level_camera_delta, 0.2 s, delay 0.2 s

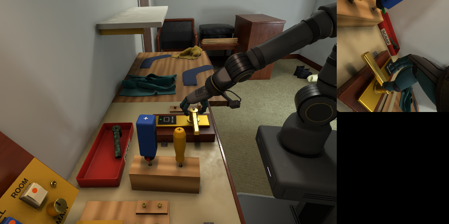R 77 364 572, -1 92 39, -100 -1 1, 35, tips 13 15 105, 20 63 105, 6 63 105. Base. Camera 487, -2 53 84, 100 3 0

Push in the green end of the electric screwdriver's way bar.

R482473479475473497526t500487500i500513500m500513500 B500500500
